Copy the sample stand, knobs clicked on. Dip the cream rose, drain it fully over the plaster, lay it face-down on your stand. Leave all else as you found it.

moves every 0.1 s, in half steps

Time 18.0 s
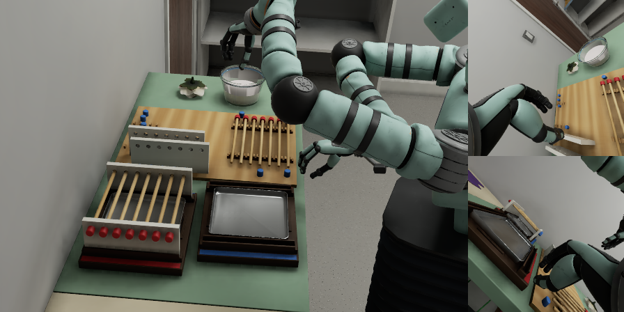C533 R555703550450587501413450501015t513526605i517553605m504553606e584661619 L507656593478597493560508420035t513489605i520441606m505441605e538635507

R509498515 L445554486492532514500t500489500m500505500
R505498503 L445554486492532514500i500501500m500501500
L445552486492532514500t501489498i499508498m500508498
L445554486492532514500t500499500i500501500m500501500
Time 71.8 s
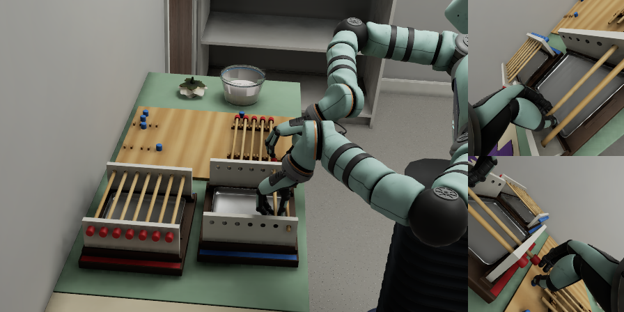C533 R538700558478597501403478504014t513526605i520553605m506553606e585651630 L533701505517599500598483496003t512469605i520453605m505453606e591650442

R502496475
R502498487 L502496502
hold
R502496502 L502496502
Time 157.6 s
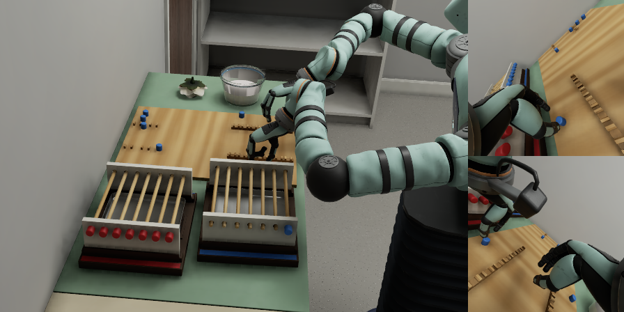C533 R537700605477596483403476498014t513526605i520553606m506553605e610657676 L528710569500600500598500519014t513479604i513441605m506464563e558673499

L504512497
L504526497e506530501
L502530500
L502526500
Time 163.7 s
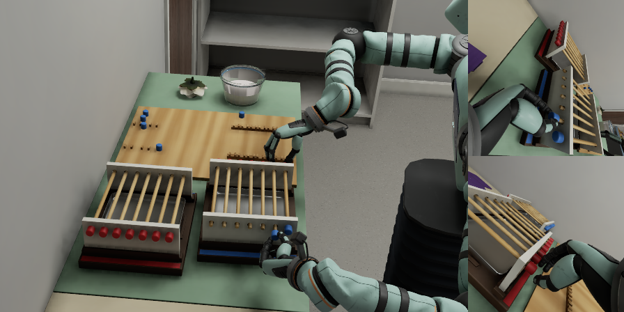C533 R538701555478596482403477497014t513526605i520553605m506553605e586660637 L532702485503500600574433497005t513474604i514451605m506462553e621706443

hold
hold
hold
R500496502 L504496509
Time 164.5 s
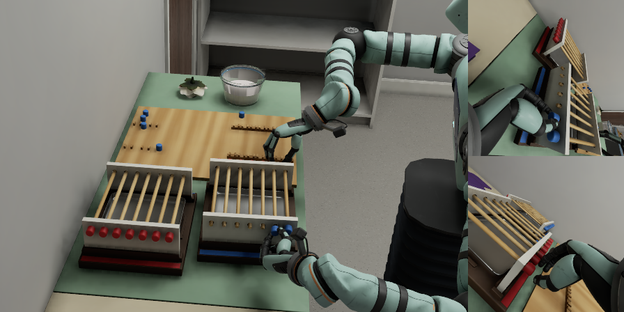C533 R537701555478596482403477497014t513526605i520553605m506553605e587660637 L532702489502499600574433497005t513474604i514451605m506462553e621708445

hold
hold
hold
Lt502490497i501509497
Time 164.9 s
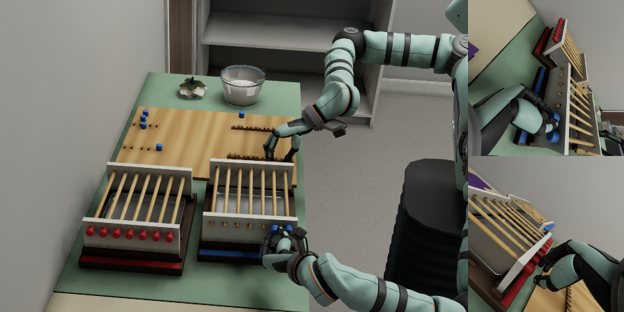C533 R537701555478596482403477497014t513526605i520553605m506553605e587660637 L532702489502499600574433497005t513474604i514451605m506462553e621708445

Lt501494499i500505499
Lt501495499i500504499m500500501
hold
Lm500500502
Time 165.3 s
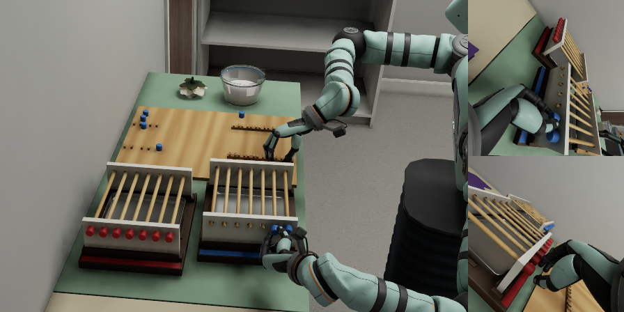C533 R537701555478596482403477497014t513526605i520553605m506553605e587660637 L532702489502499600574433497006t514474604i513450606m506463554e621708445

L503496506
L503498508
L503498506
Lt500496499
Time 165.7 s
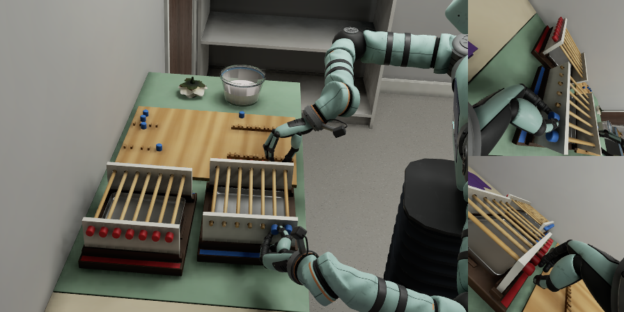C533 R537701555478596482403477497014t513526605i520553605m506553605e587660637 L532702490502499600574433497006t514475604i513450606m506463555e621708445

L503496504t500498500i500501500
Lt500501500i500499500
Lt500501500i500498500
Lt500502500i500498500
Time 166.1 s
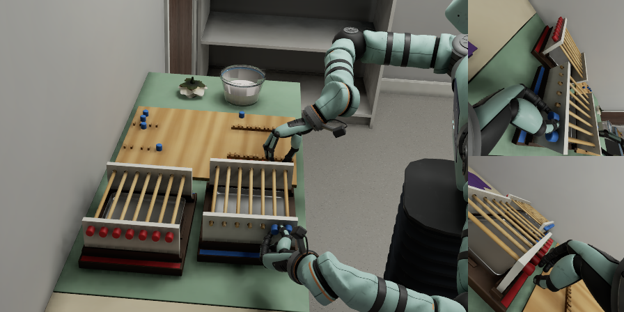C533 R537701555478596482403477497014t513526605i520552605m506553605e587660637 L532702490503499600574433497008t514476605i513449606m506462555e621708445

Lt500502500i500497500
Lt500503500i499497500
Lt500502500i500496500m500500502
Lt499500500
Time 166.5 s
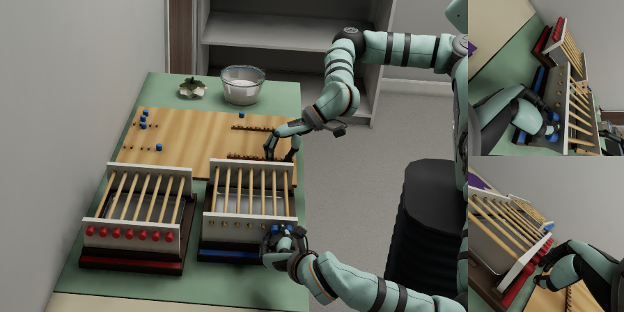C533 R537701555478596482403477497014t513526605i520553605m506553605e587660637 L532702490503499600574433497012t514479605i513445606m506463556e621708445

Lm500502504
L504496499m500501504
L503496483m499499503
L500496467498500502500m499499503
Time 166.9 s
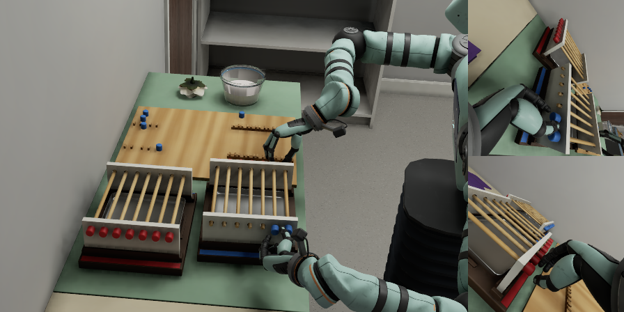C533 R537701555478596482403477497014t513526605i520553605m506553605e587660637 L532702487502499600574433497012t513478605i513444606m505463560e621708445

L501494471492504510500
L503492485483508517500
L505492495480508522500m500500501
L504492499478510524500
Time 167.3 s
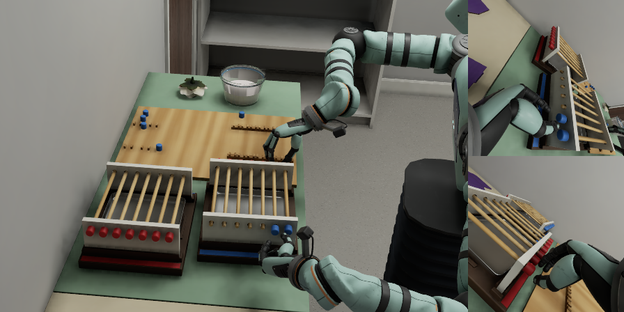C533 R537701555478596482403477497014t513526605i520553605m506553605e587660637 L532702484507512599583444501012t513478605i513444606m505463562e620706444

L504492501476512525500
L504490501476510525500e491504506
L506490499478510524500e491506508
L506492499478510524500
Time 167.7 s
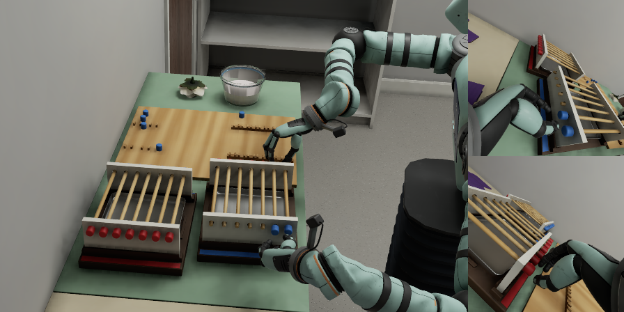C533 R537701555478596482403477497014t513526605i520553605m506553605e587660637 L533701483511531594592461502012t513478605i513444606m505463562e619707444

L504492501476512527500
L507490503476512527500
L506490501476510525500
L506492501476510525500
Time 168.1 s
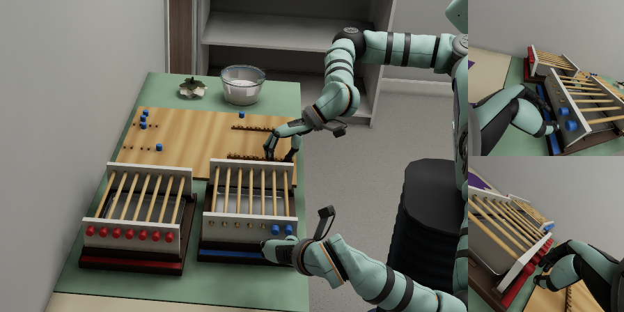C533 R537701555478596482403477497014t513526605i520553605m506553605e587660637 L534701483511551586598480500012t513478605i513444606m505463562e619707445

L506490501478510526500
L506490501478512526500e494512511
L507492503476512525500e492512512
L507492503476510525500
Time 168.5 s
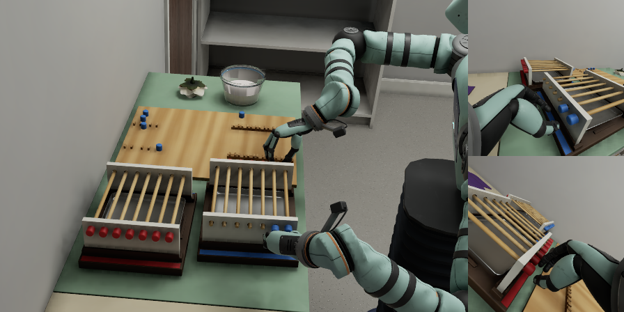C533 R537701555478596482403477497014t513526605i520553605m506553605e587660637 L534700483506567574600499493012t513478605i513444606m505463562e618709447

L507492503478510524500
L506492501478512524500
L506492501476512527500
L509492503476510527500
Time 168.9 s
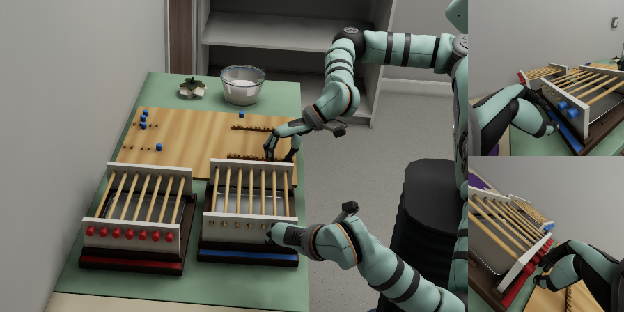C533 R537701555478596482403477497014t513526605i520553605m506553605e587660637 L535700482497579561597517483012t513478605i513444606m505463562e618711448

L509494503478510524500
L507494503478510524500e497516517
L507494503480510522500
L507496507481508520500
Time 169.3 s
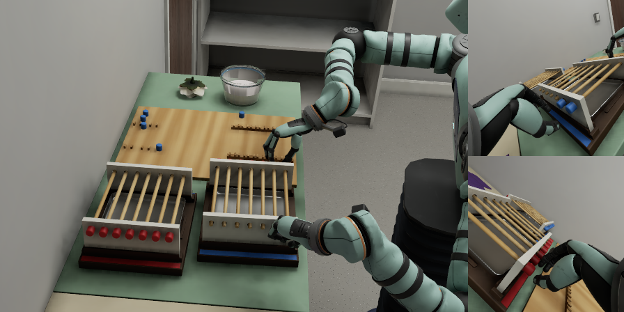C533 R537701555478596482403477497014t513526605i520553605m506553605e587660637 L536699482486587548591530472012t513478605i513444606m505463562e619714451

L507500517488506512500
L504504524493504507500
L503502518
L503498508
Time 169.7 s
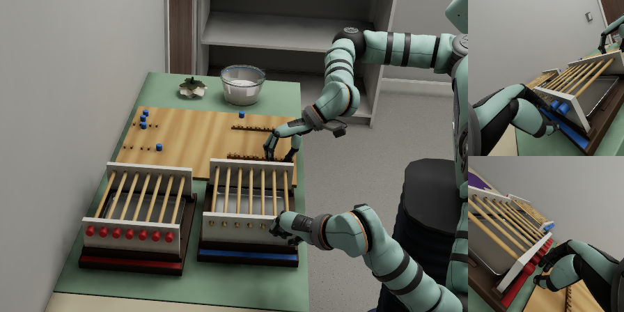C533 R537701555478596482403477497014t513526605i520553605m506553605e587660637 L536700486482588544589533468012t513478605i513444606m505463562e620717453

hold
hold
hold
R504498499 L503496504
R504498497 L504496509
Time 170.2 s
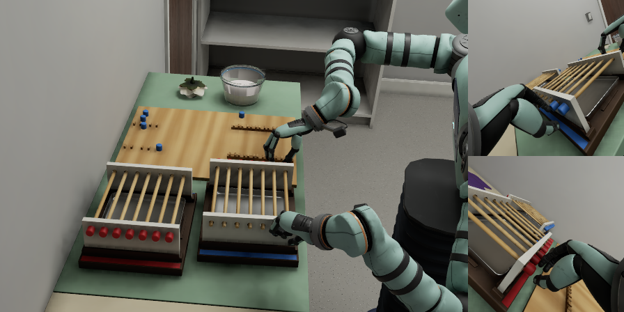C533 R537701555478596482403477497014t513526605i520553605m506553605e587660637 L536700486483588544589533468012t513478605i513444606m505463562e620717453

R503498493 L503496516e492506510
R503496491 L503496516
R502496489 L503496516i500498500
R504496487 L505496517
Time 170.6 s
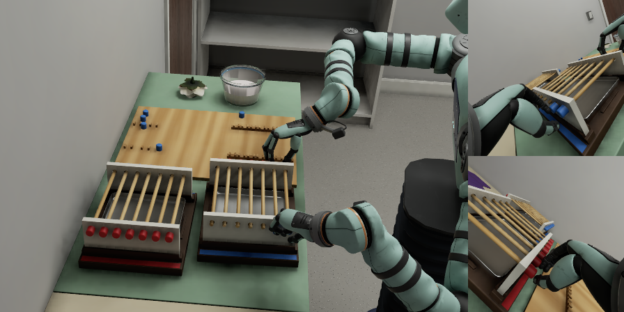C533 R537701554477596483403477498013t513526605i518550604m506553605e586660636 L536700487482588543589533469010t513478605i513448604m505463562e619717454

R507496484i503504501 L505498517i500495501
L505498517i500494501
Ri504505501
Ri505506502 Li500493502
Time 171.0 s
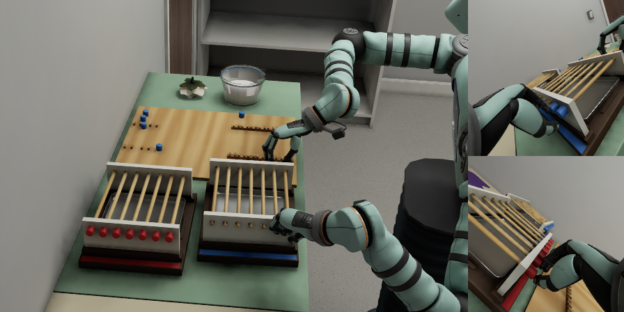C533 R537701554477596483403476499013t513526605i518550604m506553605e586660635 L536700488482588543589533470010t513478605i513447604m505463562e619717454

Ri505507502 Li500492502
R508496486498496500500
R507496493i506507502 L504496509502502500500i500491502
R504498501500500500500 L502496502500500500500
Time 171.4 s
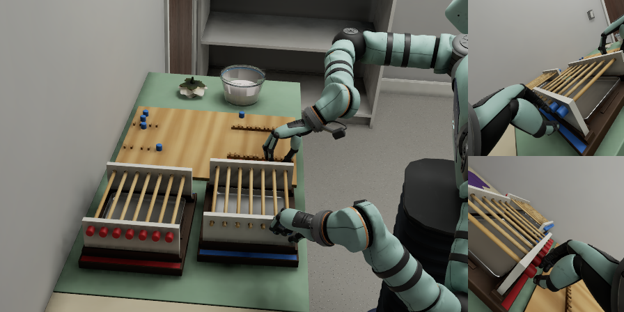C533 R537701555477596483403476499014t513526605i520552605m506553605e586660636 L536700487482588543590533470011t513478605i513445605m505463562e619717454

R502496512i506507502 L501488494i500491502
R502492520 L500476488i501492501
R501492518i502503500 L499456486t499502500i500496500
Ri497497499 L502438489t500502500i500502499e477462472
